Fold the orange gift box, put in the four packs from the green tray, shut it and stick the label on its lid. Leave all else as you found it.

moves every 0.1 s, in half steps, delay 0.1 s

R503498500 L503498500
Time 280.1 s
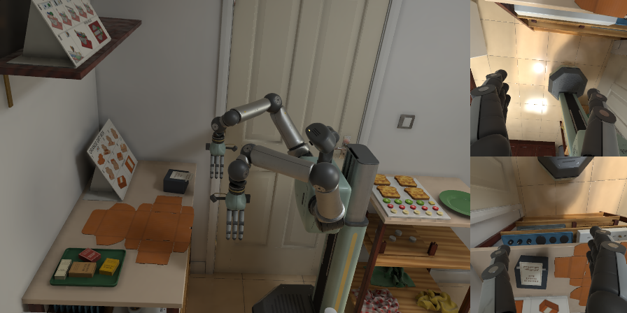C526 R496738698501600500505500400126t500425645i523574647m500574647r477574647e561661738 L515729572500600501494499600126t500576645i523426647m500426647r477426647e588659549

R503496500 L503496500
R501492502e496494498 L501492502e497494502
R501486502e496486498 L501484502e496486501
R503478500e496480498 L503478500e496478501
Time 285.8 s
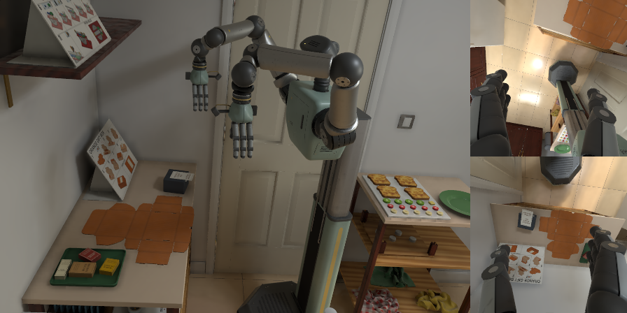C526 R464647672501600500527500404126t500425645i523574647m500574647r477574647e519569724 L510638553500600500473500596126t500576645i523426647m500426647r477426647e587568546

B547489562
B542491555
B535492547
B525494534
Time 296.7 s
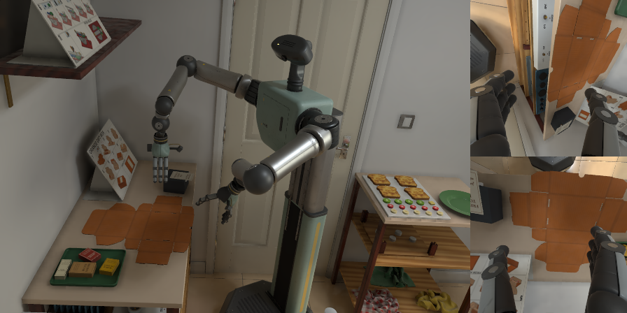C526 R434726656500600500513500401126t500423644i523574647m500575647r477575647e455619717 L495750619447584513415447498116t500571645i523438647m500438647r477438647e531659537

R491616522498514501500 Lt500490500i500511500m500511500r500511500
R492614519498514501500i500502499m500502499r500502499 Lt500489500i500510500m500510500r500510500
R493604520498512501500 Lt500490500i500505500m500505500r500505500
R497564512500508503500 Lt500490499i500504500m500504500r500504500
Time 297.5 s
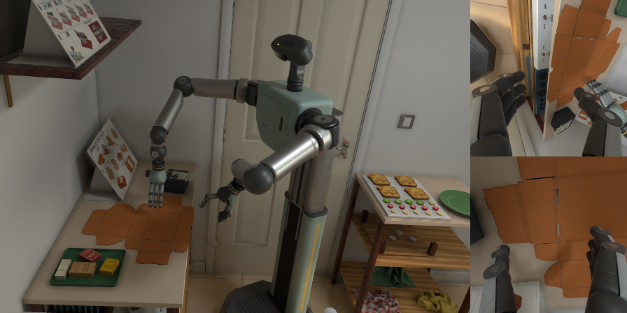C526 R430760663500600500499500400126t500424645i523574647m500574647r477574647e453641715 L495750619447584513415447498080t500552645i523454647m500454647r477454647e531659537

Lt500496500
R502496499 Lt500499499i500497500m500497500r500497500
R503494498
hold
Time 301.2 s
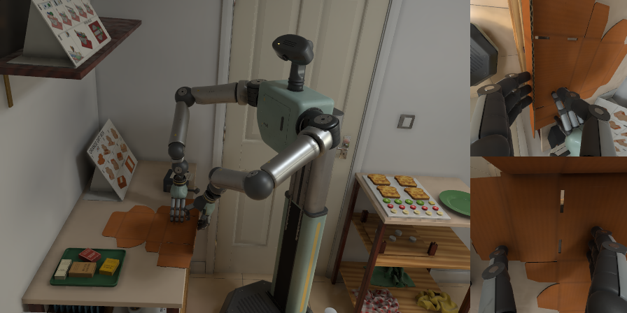C526 R455776659499600499503499400126t500422644i523575646m500574647r477574647e454653714 L471761615458590515409457502045t500526643i523462646m500464646r477465646e529665542

L444518502
Rt500505502 L451526502t500504501i500505500
Rt500506503i500496501m500497501r500498501 L470520500i500508500
Rm500498501 Li500511501
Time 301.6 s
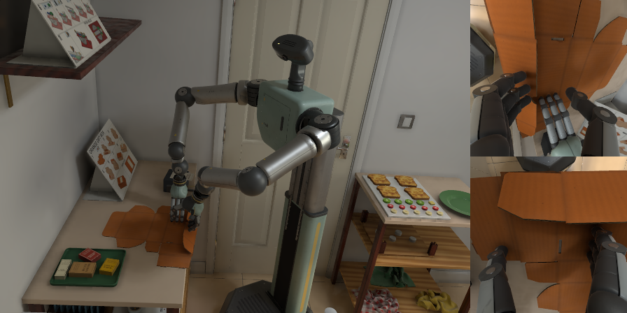C526 R455776659499600499503499400126t500421643i523576646m500574646r477574646e454653714 L462764616460590515409459502058t500538644i523455646m500462647r477463647e526666546

Ri500497501 Li500512501
L496506501i500514501
Rt500508503i500496502m500497501 L519490498i500515501
Rr500497501 L546474498i500516500
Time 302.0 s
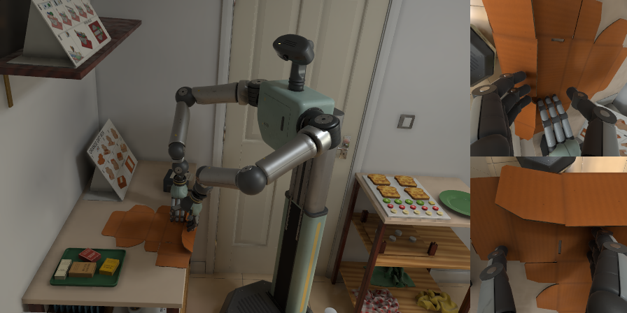C526 R455776659499600499503499400126t500421643i523576646m500575646r477574646e454653714 L462764616460591514408460502059t500539645i523457647m500462646r477463647e526666546

L568474494i500513500
Rt500508504m500496502 L578484491i500508499
L583492487e534496459
L576496485i500499500e533496465
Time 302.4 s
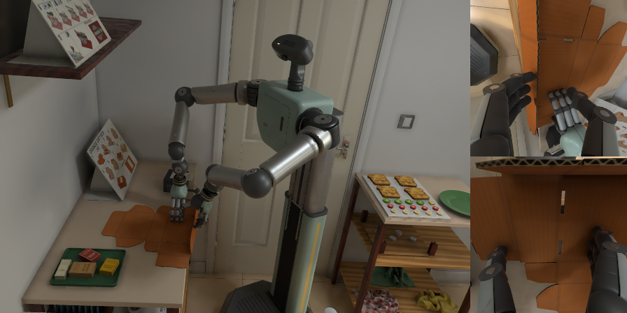C526 R455776659499600499503499400126t500421643i523576646m500575646r477574646e454653714 L476759614459590515409458502059t500539645i523471647m500463646r477463647e533665537

Rt500507503m500497501r500498501 L546496490i500493500e521498479
L518500497i500491500
hold
Rt500506503i500497501m500498501
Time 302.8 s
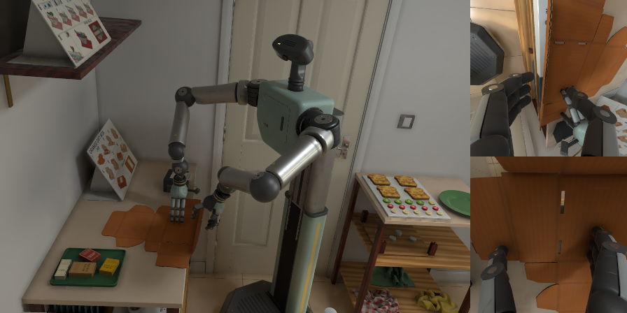C526 R455776659499600499503499400126t500421643i523575646m500574646r477574646e454653714 L484758613458590515409458502059t500539645i523467647m500463646r477463647e536664534

hold
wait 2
Rt500506502 L500500500
Rr500499501
L500500500
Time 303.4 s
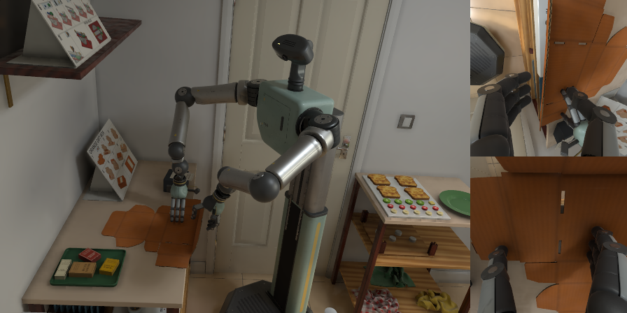C526 R455776659499600499503499400126t500421643i523576646m500575646r477574646e454653714 L484759613459590515409458502059t500539645i523463646m500463646r477463647e536664535

Rt500508503i500496502m500497501r500497501
Rt500511505i500494503m500495502r500495502
R514520505500490497500t500514506i500492503m500493503r500493502 L505496481500486497500t500503500i500496500m500497500r500496500
R516520505503480498500r500494503 L516490448502462493500t500504500i500495500m500495500r500495500
R516520505503478498500t500512505i500494502m500496502r500496502 L526488425504446489500m500496500
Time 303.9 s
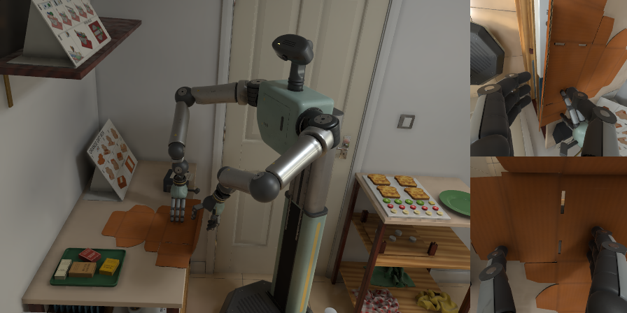C526 R455776659499600499506499400126t500421643i523575646m500574647r477573647e454653713 L485758609459590512409459494061t500540645i523462646m500462646r477462647e538664533

Rt500509503i500496501r500497501 L530488417505442486500
R512520506502492499500t500508503m500497501r500497501 L525490418505440486500
Rt500507503i500497501r500498501 L521494421503438488500e515488481
Rt500506503i500498501m500498501 L519506430503440488500e510494490
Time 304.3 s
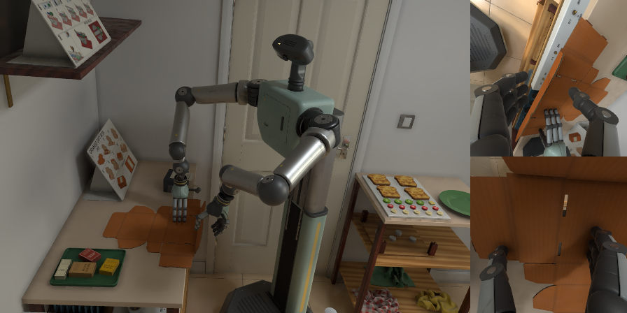C526 R456776658499600499512499401126t500422643i523574646m500574647r477573647e454653714 L491756592465594499417468454067t500543645i523459646m500459646r477458647e544663527

L517520437505440486500e508504497
Rt500505502m500499500r500499500 L513542448503444488500
Ri500499501 L507568457503452490500
Rt500504502 L503564470502468493500
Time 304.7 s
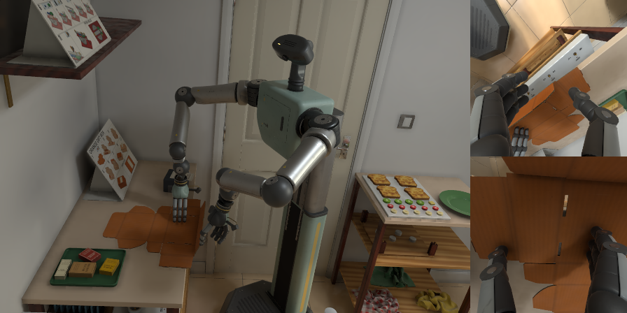C526 R456776658499600499512499401126t500421643i523574646m500574646r477574647e454653714 L495762579476596488442476422067t500543645i523459646m500459646r477458647e546667527

L503532488502486496500
Rt500506503i500497501m500498501
Ri500498501
Rt500505503m500499501
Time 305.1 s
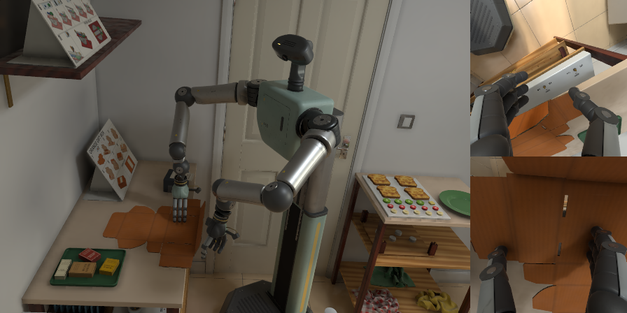C526 R456776658499600499512499401126t500421643i523575646m500574646r477574646e454653713 L496769576480597487450479416067t500543645i523459646m500459646r477458647e547669528

hold
Rt500505502 L494498499
L473498498498502501500
Rt500504501 L451498495500506500500
Rt500504502r500500501 L439500496500506500500
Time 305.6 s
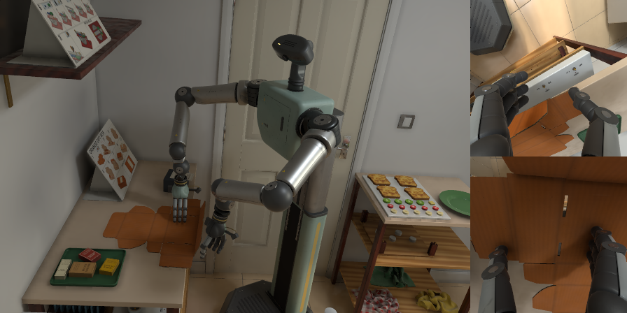C526 R456776658499600499513499401126t500421643i523575646m500574646r477574646e454653714 L492769575479597487449478417067t500543645i523459646m500459646r477458647e544668529

Rt500506503r500499501 L438500497502504499500
Rt500507503i500497501m500498501r500498501 L439500506504504499500
L442502514507504500500
L444506522514502495500
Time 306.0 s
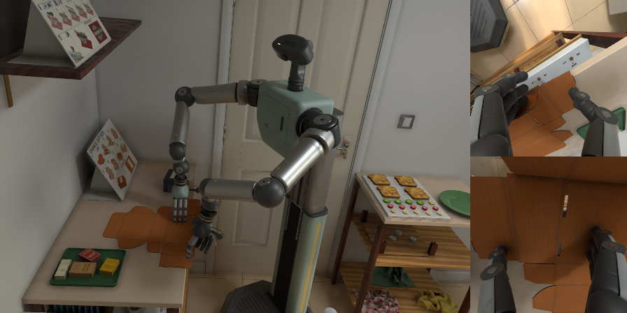C526 R456776658499600499513499401126t500421643i523575646m500574646r477574647e454653714 L480769575480597489446480418067t500543645i523459646m500459646r477458647e540668533

Rm500497501 L446510528518502487500
Rt500508504i500496502r500497501 L448514534519502483500
Rt500509504 L454512542520502480500
Rm500497501 L466510558515500483500
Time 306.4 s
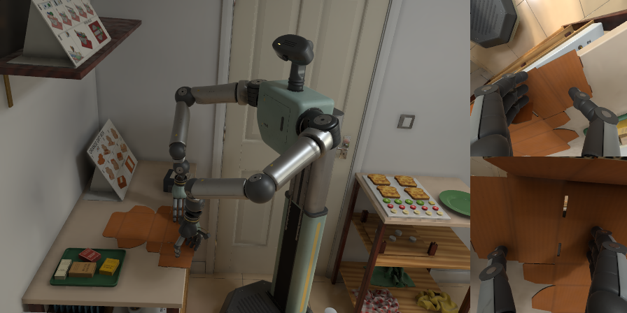C526 R456776659499600499512499401126t500420643i523574646m500574647r477573647e454653714 L468772580490599503442497418067t500543645i523459646m500459646r477461647e530669544

Rt500509504i500497501 L482508569506498488500r500496500
Rt500508504i500498501m500498501r500499501 L501504564500498503500e485506527
Rt500507503m500499500r500499500 L512498562501500517500
Ri500498501m500499501 L521496557501500517500i500497500
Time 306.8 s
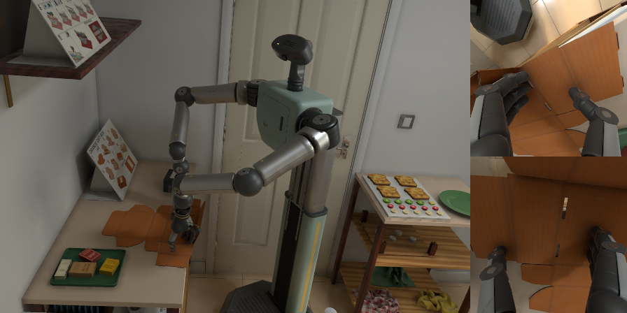C526 R456776659500600499513499401126t500420643i523575646m500574646r477574647e454653714 L464773594493599508442503419067t500543645i523461646m500459646r477458647e526671550

Rt500506503 L526498553500498510500
Rm500499501r500499501 L515500533i500496501r500501500
Rt500506503 Li500495501
L503502500i500493501
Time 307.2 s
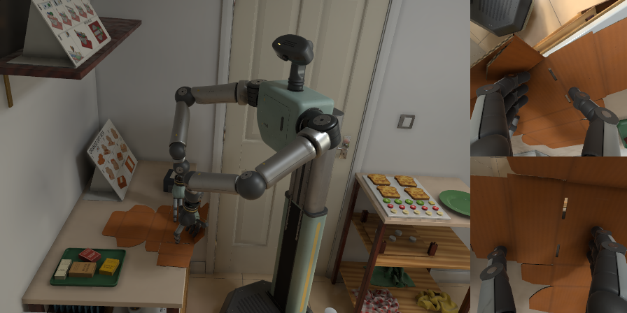C526 R456776659500600499514499401126t500420643i523575646m500575647r477574646e454653714 L467772603486599508442499418067t500543645i523462646m500459646r477458647e527673550

L504502499i500492501
Li500491500
Li500491500
Li500490500
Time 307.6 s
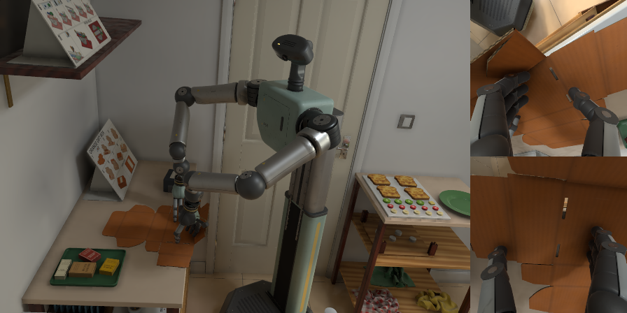C526 R456776659499600499514499401126t500420643i523575646m500575647r477574647e454653714 L467772603486599509442499418067t500543645i523462647m500459646r477458647e527673550

L501502502499498498500t500502500i500488500m500498500r500498500
L498502507498492494500t500506500i500484500m500494500r500495500
L494502512496486491500t500509500i500479499m500491500r500491500
L492502513496484491500t500511500i500475498m500489500r500489500
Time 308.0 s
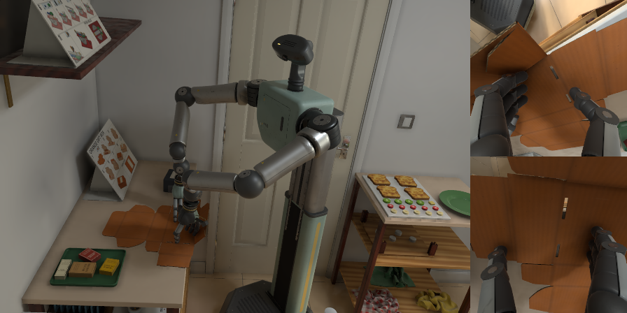C526 R456776659499600499514499401126t500420643i523575646m500575647r477574647e454653714 L466772604489599506447500415075t500547645i523455647m500454647r477454647e524673554

L492502513496484491500t500512500i500472496m500488500r500488500
L494502512494484489500t500513500i500471495m500488500r500488500
L490500510494484489500t500513500i500488499m500488500r500488500
L487498510496484491500t500514500i500499502m500488500r500488500
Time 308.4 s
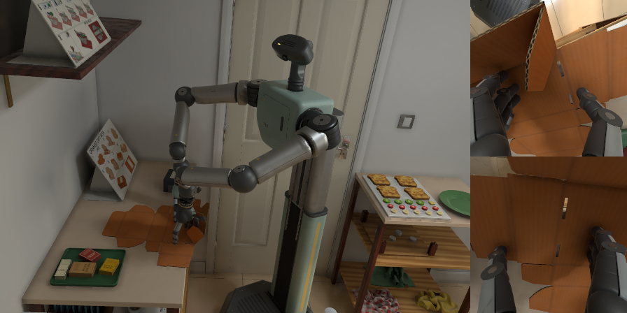C526 R456776659499600499514499401126t500420643i523575646m500575647r477574647e454653714 L464773607496600502457500410103t500561645i523425643m500440647r477440647e520673563

L489504508496486491500t500512500i500503503m500490500r500489499
L495518504496492495500i500500502m500492500r500491499
R506518505 L500530500t500506500m500494500r500494500
R508512504t500505502i500499500m500499500r500500499 L502534499t500505500i500499501
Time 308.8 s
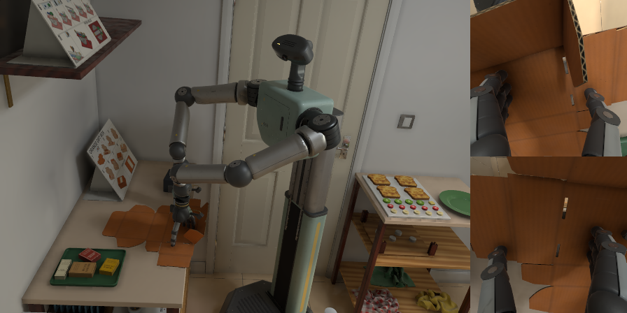C526 R456776659500600499514499401126t500420643i523575646m500575647r477574647e454653714 L463776608500600500464500407126t500573645i523426646m500428647r477427646e517674571

R510500507t500506502i500496500m500497500r500497500 L502530499t500504500m500498500
R522478516502496499500t500509501i500492500m500493500r500494500 L503530498t500503499
R530462533502488503500t500511501i500490500m500490500r500491500 Lt500503499
R539468561506476511500t500510500i500490500m500489500r500490500e513492560 Lm500499500
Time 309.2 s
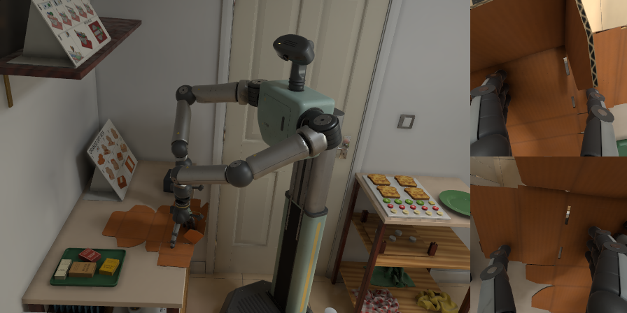C526 R460773661499600500516500401124t500427645i523569647m500570647r477570647e454652715 L462776608499600499464499407126t500574646i523425646m500426647r477426647e517674571

R547484585508464517500t500510500i500490500m500489500r500489500e527514585 Lt500503499
R551496597507458520500t500508500i500489500m500489500r500489500e535516592 Lr500499500
R556498593506460518500t500508500i500489500m500489500r500489500e543516593 Lt500503499i500501501
R571500579507466515500t500507500i500488500m500489500r500489500e544520584 Lt500503498
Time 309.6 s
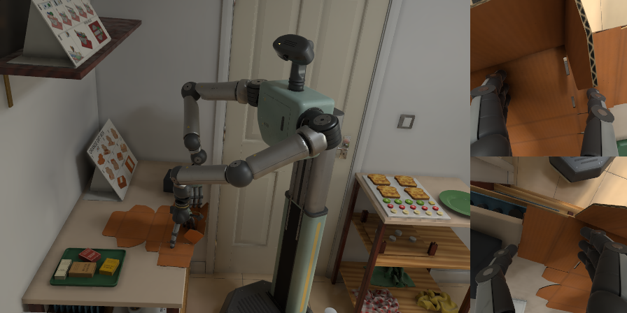C526 R471769682485599502544509411098t500439645i523555646m500554647r477555647e461653737 L462776608500600500463500407126t500575646i523425646m500426647r477426647e517674571

R584500557504474512500t500507499i500488500m500489500r500488500e544528564 Li500502501r500499499
R596500527t500507499i500495500m500495500r500495500e525536523 Lt500503498
R588502491497496502500t500508499i500495500m500495500r500495500e504540489
R553504444486496501500t500509500i500497500m500496500r500496500e497530480
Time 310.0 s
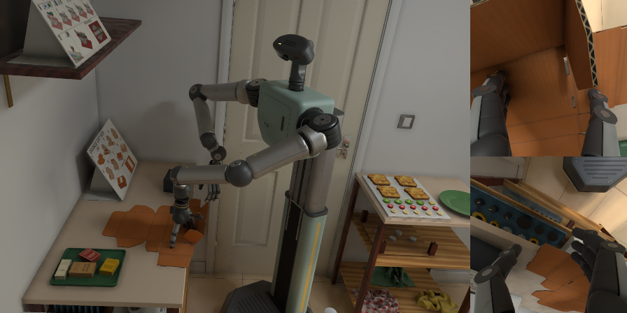C526 R490769689479598501554512417081t500447645i523545646m500546647r477546647e467660744 L462776608500600500463500407126t500577644i523425647m500426647r477426646e517674571

R520506427482496499500t500506500i500498500m500499500r500499500
R502502456487498500500t500514500i500491500m500491500r500491500
R499500486t500500501i500499500m500499500r500499500 Lt500501500
Rt500501500
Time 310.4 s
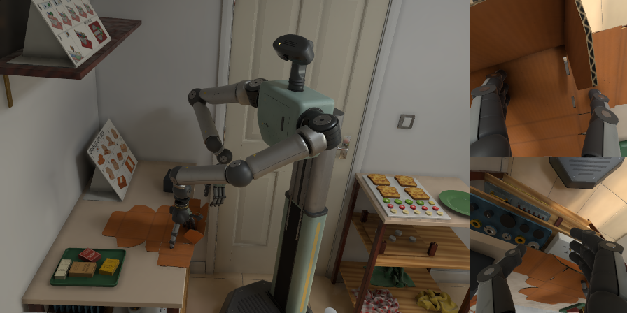C526 R493770679479597492556505417065t500457645i523540647m500540647r477540647e467663742 L462776608500600500463500407126t500577644i523425646m500426646r477426646e517674571

Rt500500499i500502500m500502500r500502500 Lt500500501i500503501
Rt500502500i500501500
Lt500499501
R498502497 Li500503501r500500501
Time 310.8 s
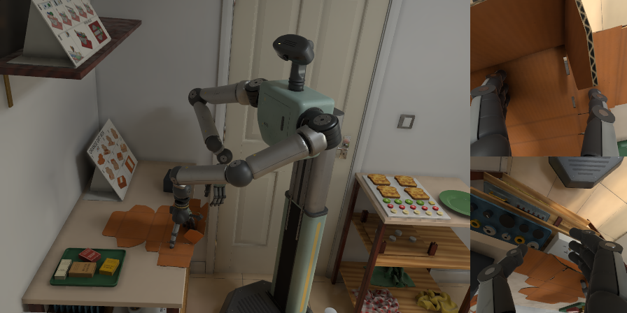C526 R493770679479597491556505417068t500456645i523542646m500541647r477542647e467663742 L462776608500600500463500407126t500577645i523425646m500426647r477426646e517674571

hold
R499502498 Lt500498501i500504501
Lt500498500r500501500
hold
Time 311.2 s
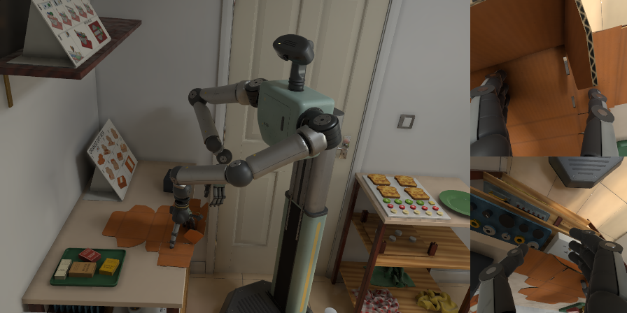C526 R492770679479597491556505417067t500457645i523542646m500541647r477542647e467663742 L462776608500600500463500407126t500577645i523425646m500425646r477425647e517674571

R499500498 Lm500501500
R479498496 Lt500497501
R454498492
R439500489 Li500505502
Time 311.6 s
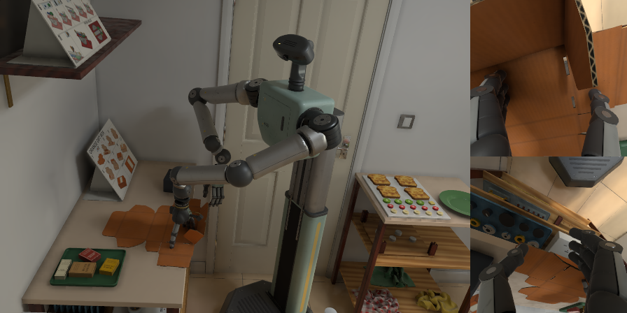C526 R488770678479597491556504417067t500457645i523542646m500541647r477542647e467661743 L462776608500600500463500407126t500577644i523425646m500425646r477425646e517674571

R435500487502498499500 Lt500496502r500502501
R437500480500498497500 Li500505503m500502501
R439502473501500494500e482486476 Lt500495503
R442504466500502490500
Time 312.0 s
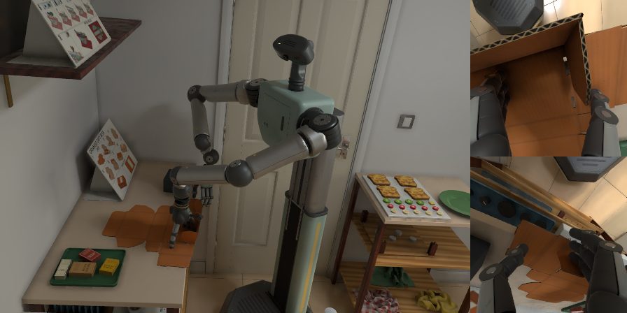C526 R475771675482598491557503418067t500457645i523542646m500541647r477542647e464658740 L462776608500600500463500407126t500577644i523425646m500425646r477425646e517674571

R445506461500502487500 Lr500502501
R460506450500500487500 Lt500495503i500506502m500502501
R478508441502500489500r500501500 Lt500494502
R494504436500500497500 Lr500503501
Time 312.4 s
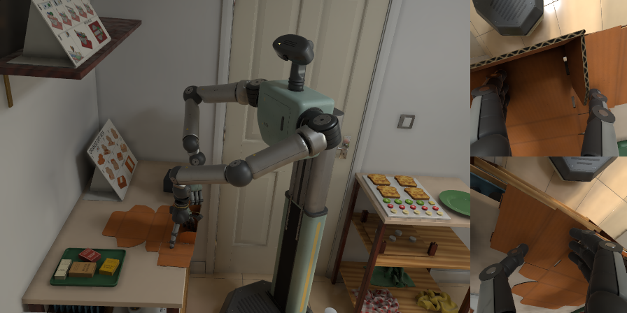C526 R466772665490599492557498418067t500457645i523542646m500541647r477541647e460658731 L462776608500600500463500407126t500577645i523425646m500426646r477426646e517674571

R506502435499500506500 Lt500494502
R514500436499500508500e485514434 Lt500494503
R523500437i500503500e485512428 Li500507503m500503502
R518498458e492508453 Lt500493504
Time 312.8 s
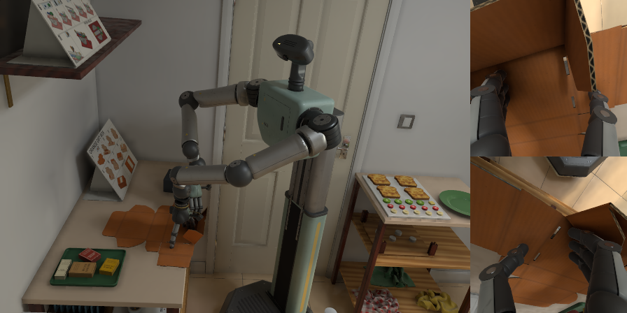C526 R468772651487599491557500418067t500457645i523539646m500541647r477542647e457661717 L462776608500600500463500407126t500577644i523425646m500426646r477426646e517674571

R509500486i500505501 Lt500493503r500503502
R501502537500500497500i500508501 Lt500493503
R494502588i500509501
R494498618500500503500i500507500 Lt500493502
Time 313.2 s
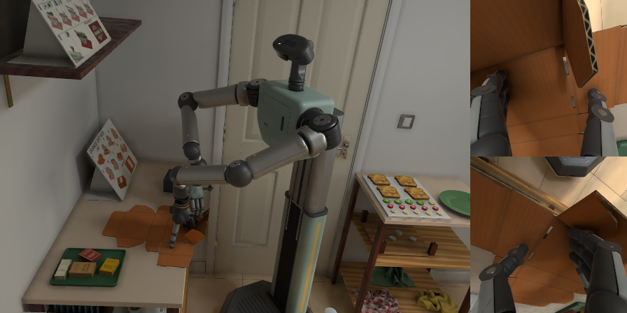C526 R469772655488599491557500418067t500457645i523541647m500541647r477542647e457661718 L462776608500600500463500407126t500576645i523425646m500425647r477425647e517674571

R500492616501500512500i500503500 Li500508502
R501492577501500512500i500499500 Lr500504501
R499496528i500497500 Lt500492503i500508503m500504501
Lr500504501
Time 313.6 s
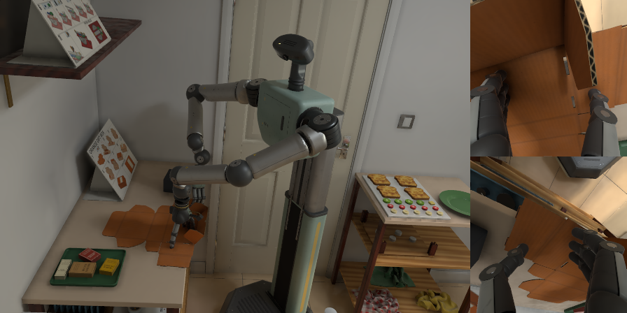C526 R468771675482598491557503418067t500457645i523545647m500541647r477542647e464657740 L462776608500600500463500407126t500577644i523426646m500426647r477426647e517674571

R500500497
Lt500491504
R500500500
Lt500490504i500508503
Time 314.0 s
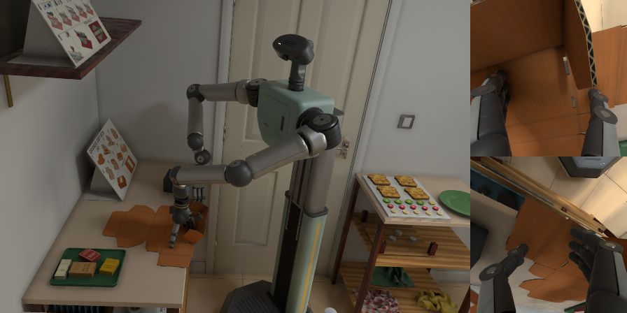C526 R468771675482598492557503418067t500457645i523543647m500541647r477542647e465657741 L462776608500600500463500407126t500577644i523426646m500426646r477426646e517674572

R497494500t500498500i500501500m500502500r500502500
R478460501495504496500t500495500i500504500m500506500r500505500e507470525 Lr500504502
R456424506487508492500t500491500i500508500m500509500r500508500e521446554 Lt500490504
R442426506471516485500t500489500i500510500m500511500r500511500e547448582
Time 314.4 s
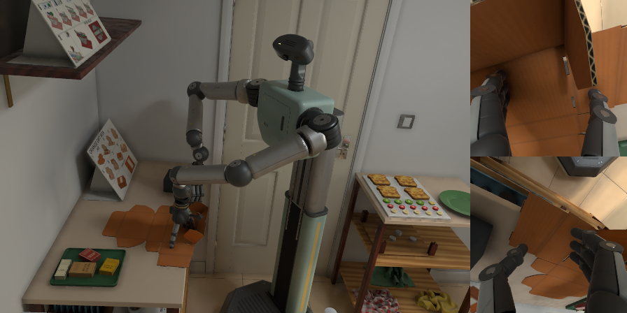C526 R464762675484598487554498416075t500453645i523546647m500546647r477546647e467651747 L462776608500600500463500407126t500577644i523425646m500425646r477425646e517674572

R435450504453524475500t500488500i500512500m500512500r500512500 Lt500489504m500504502r500505502
R430468501443530471500t500490500
R432478496440530470500t500494499
R434482495440530470500
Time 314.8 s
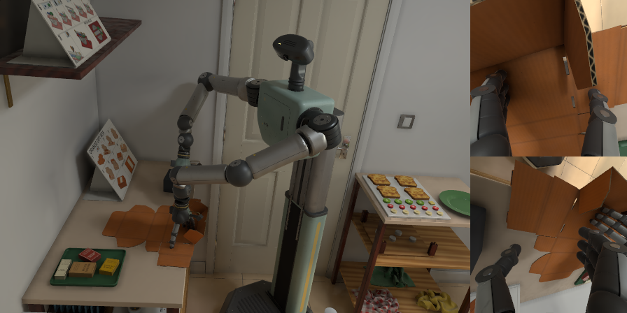C526 R451754675497589454532457416098t500442646i523557647m500557647r477557647e479646762 L462776608500600500463500407126t500577644i523426646m500426647r477425647e517674571

R436484496438530472500 Lt500489505
R444492500437526473500 Li500509504m500505502
R451502502435522477500t500499500 Lt500488505
R469514506439514483500 Li500509503
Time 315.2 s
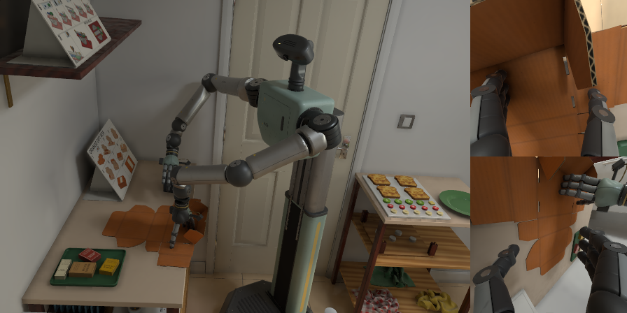C526 R438751674500559419505419441099t500441645i523558647m500558647r477558647e481651764 L462776608500600500463500407126t500576645i523425647m500426647r477426647e517674571

R484524509446506491500 Lr500505502
R494526509453504498500
R504520505470502500500e499564473 Lr500506502
hold
